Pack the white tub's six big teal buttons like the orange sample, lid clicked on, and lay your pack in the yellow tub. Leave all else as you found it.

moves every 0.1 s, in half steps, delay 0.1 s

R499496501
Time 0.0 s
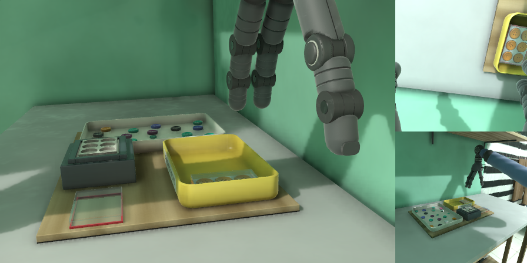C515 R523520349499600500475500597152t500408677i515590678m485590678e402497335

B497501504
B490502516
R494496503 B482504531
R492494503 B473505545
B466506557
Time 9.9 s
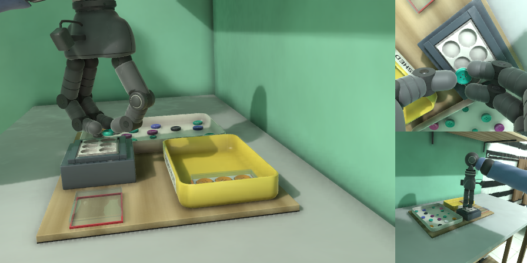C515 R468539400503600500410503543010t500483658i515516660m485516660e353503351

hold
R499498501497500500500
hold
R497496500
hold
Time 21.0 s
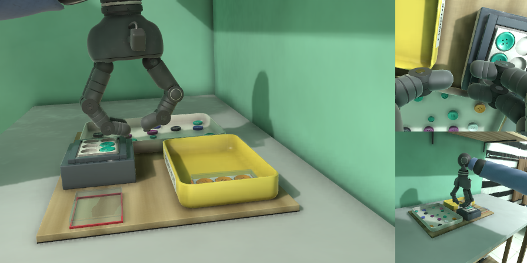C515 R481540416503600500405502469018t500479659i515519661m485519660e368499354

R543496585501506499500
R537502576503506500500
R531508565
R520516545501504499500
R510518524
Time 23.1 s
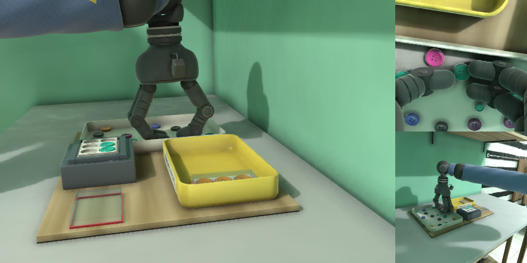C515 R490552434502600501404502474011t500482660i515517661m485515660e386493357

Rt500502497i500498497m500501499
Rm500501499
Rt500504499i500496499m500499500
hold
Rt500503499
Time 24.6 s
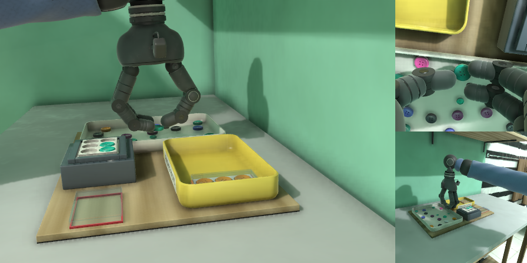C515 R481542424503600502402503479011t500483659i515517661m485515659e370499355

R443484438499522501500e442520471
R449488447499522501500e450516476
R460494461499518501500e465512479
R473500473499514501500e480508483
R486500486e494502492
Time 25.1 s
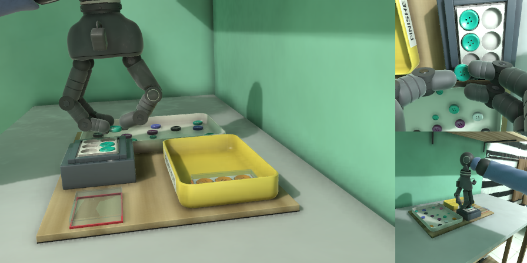C515 R468539409503600501400503497011t500483659i515517661m485515659e356503348

Re501500499
hold
hold
R497502500
R497508500
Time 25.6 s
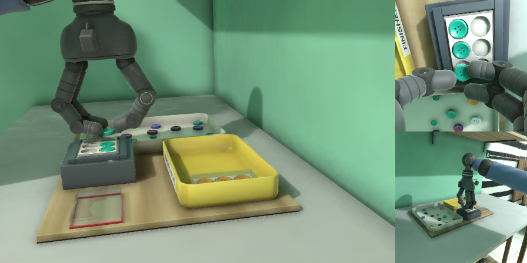C515 R467540408502600501400502499011t500483659i515517661m485515659e356503347

R497508500
R497504500
hold
hold
R499498501
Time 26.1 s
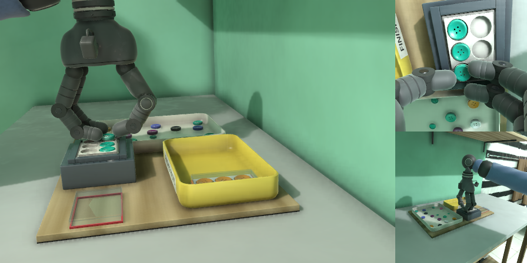C515 R467542408502600500400502499011t500483659i515517661m485515659e356503346

hold
Ri500497499
Rt500501500i500499500
Rt500499500i500501500m500501500
Rt500497500i500502500m500503500
Rt500496500i500503500m500504500
hold
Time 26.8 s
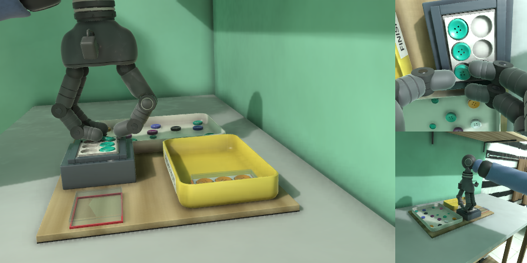C515 R467542408502600500400502499015t500480659i515519661m485517659e356503346

hold
Ri500500499
Rt500500499
hold
Rm500501501
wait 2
R499494518
R503492540500502500500
R507496564499508499500
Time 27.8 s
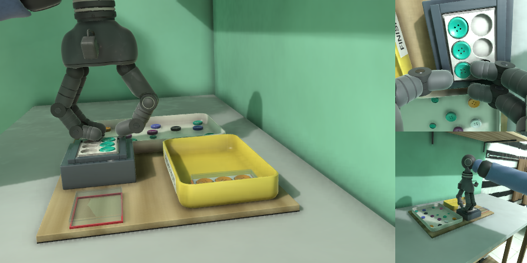C515 R467541412502600500400502500018t500479658i515520660m485519660e358503348

R509502579499516499500
R510504583500524500500
R508506578501528499500
R505508561501526499500
R503512540501520499500
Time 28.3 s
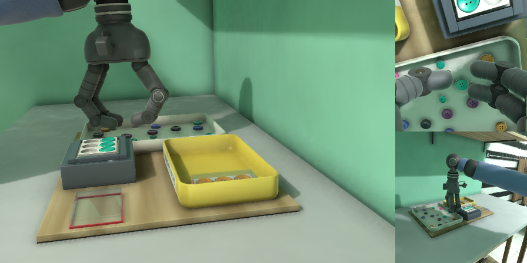C515 R470543431503600498402503519018t500479658i515520660m485519660e370499352

R500506520503510500500
hold
R496496501
hold
R497502500
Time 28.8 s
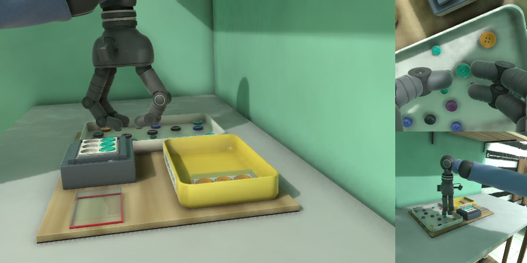C515 R470545435502600499403503525018t500479658i515520660m485519660e371499353

R497518500
R499534501
R497530500
R497518500
R497506500
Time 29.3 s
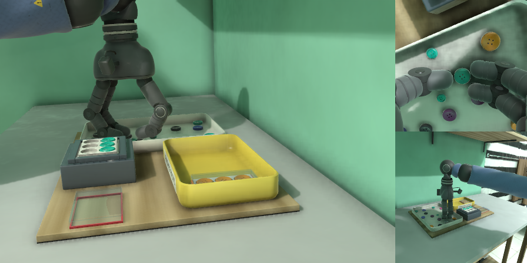C515 R470552435502600499403502525018t500479658i515520660m485519660e372499351

hold
hold
Rt500504500i500496500m500496500
Rt500505500i500495500m500495500
Ri500495500m500495500
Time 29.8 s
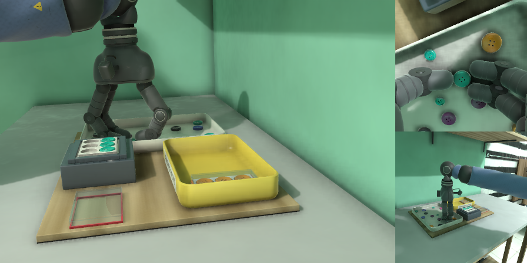C515 R470552435502600499403503525013t500482658i515517660m485517660e371499351

Rt500501500i500499500m500499500
Rt500500499i500500499m500499499
Rt500501498i500499499m500498498
hold
Rt500502500
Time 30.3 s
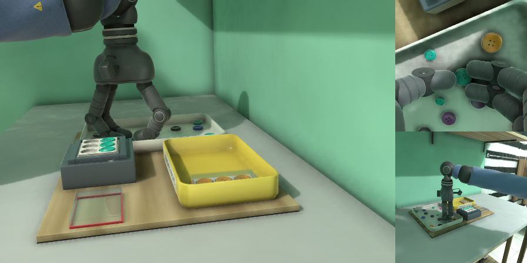C515 R470552435502600499403503525009t500483657i515515659m485515659e371499351

Rm500498500
Rt500501500m500499500
Rm500498500
R497496500t500501499i500499500
R497490500
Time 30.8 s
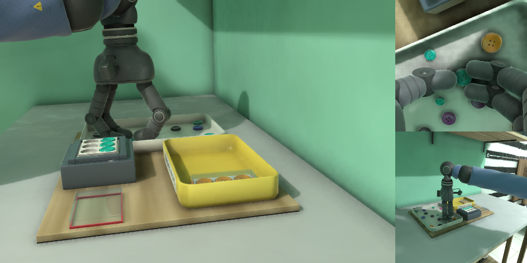C515 R470552435502600499403503525009t500483658i515514659m485514660e371499351

R497482497
R496468487
R493458476
R488456455i500499500
R485460432t500502499
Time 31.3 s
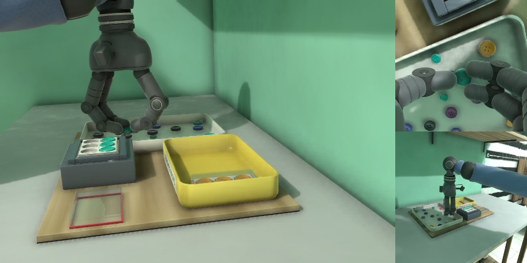C515 R469544429503600500403503525009t500483658i515514660m485514660e367500350

R481472417499502499500t500503499i500498500
R481482411i500498499m500498499
R480488410
R483490412m500497499
R483492421e467508473
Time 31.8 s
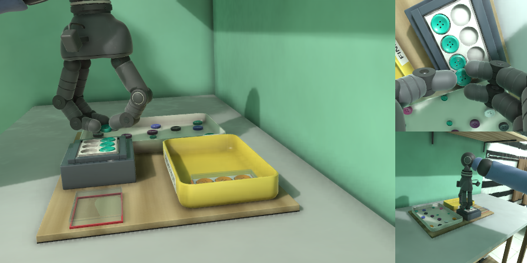C515 R465539405503600500404503526008t500483658i515514660m485514660e354504343

R484496431e473506476
R488498446e482504482
R493500465e490504487
R496500482m500498500e499502493
Ri500499500e503500497
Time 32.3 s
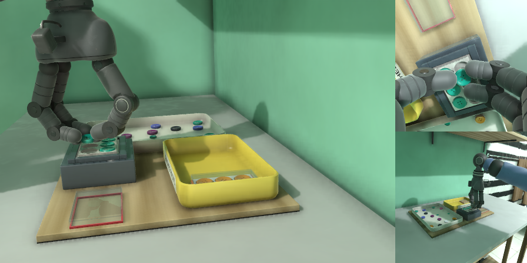C515 R463539392503600500404503526008t500483658i515514660m485514660e348506338

hold
hold
R497504500
R497510500
R497510500
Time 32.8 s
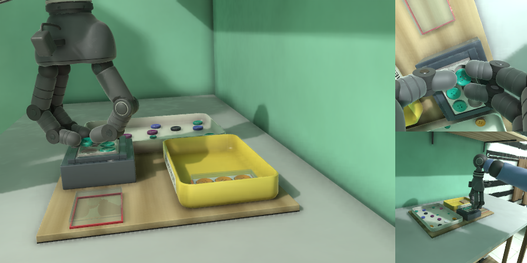C515 R463541392503600499404503526008t500484658i515514660m485514660e349506337

R497504500
R497500500
hold
hold
Rt500502499m500499500
Rt500501500
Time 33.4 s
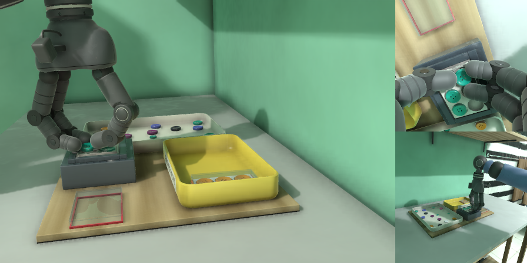C515 R463542392503600499404503526008t500483658i515514660m485514660e348506337

Rt500499500i500501500m500501500
Rt500498500i500503500m500502500
Rt500496500i500504500m500504500
Rt500496500i500505500m500505500
hold
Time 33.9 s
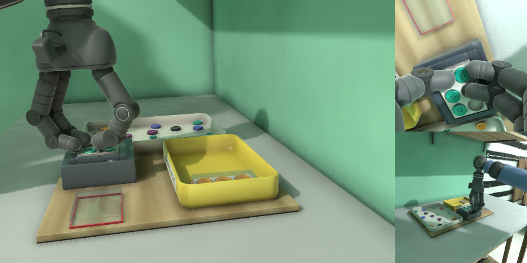C515 R463542392503600499404503526016t500480659i515518660m485518660e348506337

Rt500499500
hold
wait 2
R507486510t500492500i500508500m500508500
R520474523500498500500t500484501i500516502m500516501
R538476538501496499500t500482508i500523514m500523514
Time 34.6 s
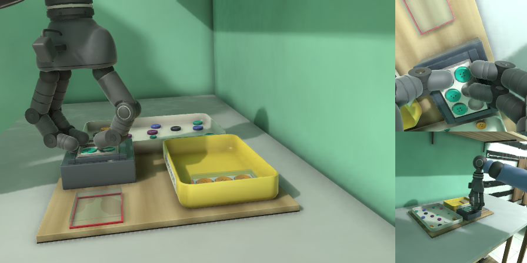C515 R465540394503600499403503526025t500476659i515523660m485523660e351505339

R554484553504492496500t500479518i500518516m500518516
R567488566506488491500i500511512
R574492573507486490500i500506506m500506506
R575494575508484489500t500496503i500504503
R577500579510484487500t500497500
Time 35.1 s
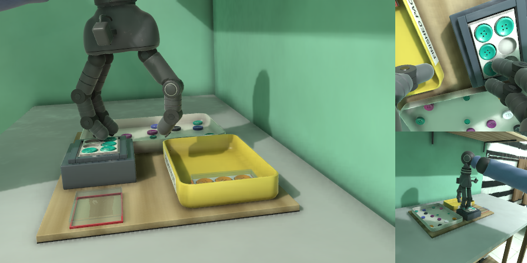C515 R484537413508600505401508514074t500451678i515548677m485547678e369500348

R577500576511484489500t500500499
R578496574511484489500m500501500
R575494575511484489500
R573494572513484490500
R567496566513484490500
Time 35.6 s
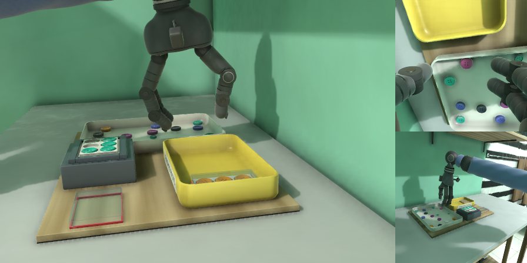C515 R505537434515598515401515500075t500451677i515548678m485548678e388492356

R560496556511484491500e552470521
R546496542510486493500
R530496532508490494500
R513496515
R501496504503498497500
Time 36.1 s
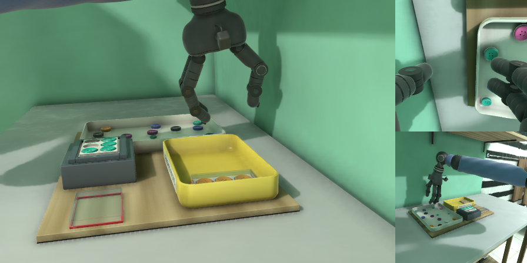C515 R517537445517596524402520491075t500451677i515548678m485548678e397486361

hold
hold
R500510500
R501524499500502497500
R501524499
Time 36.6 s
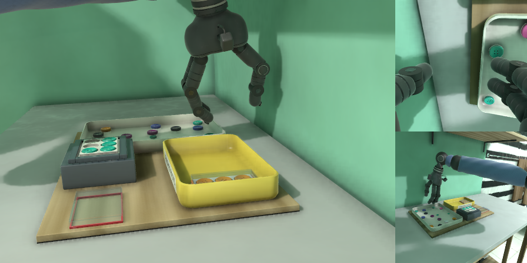C515 R517539446518595524403521491075t500451677i515548678m485548678e398487359

R499518499
R497510500
R494504500500500500500
R490504501
R483504503
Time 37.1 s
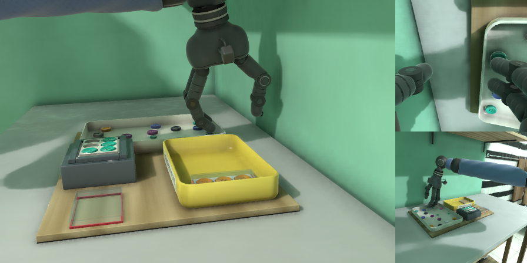C515 R517543445518595524403521492074t500451677i515546678m485548678e398487358

R476502504i500504501
R469502506
R472502506i500506501
R479500504i500507501
R489494503i500508501
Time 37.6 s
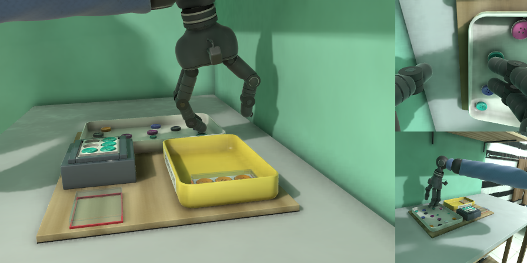C515 R512543446518595524403521491073t500451677i515545678m485548678e394489357

R493488501
hold
R497492500i500499500
Ri500497500
hold
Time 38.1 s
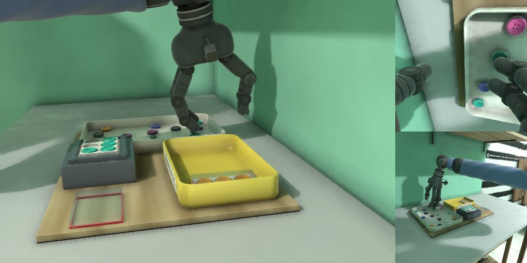C515 R511541446519595524403521491076t500451677i515551678m485548678e393489357

Rt500504496i500497500m500496497
R497492500t500509490i500489488m500488485
R496486499t500512484i500488486m500487483
R489480497t500512485i500488483m500489486
R482480493500502500500t500509491i500490490m500490494
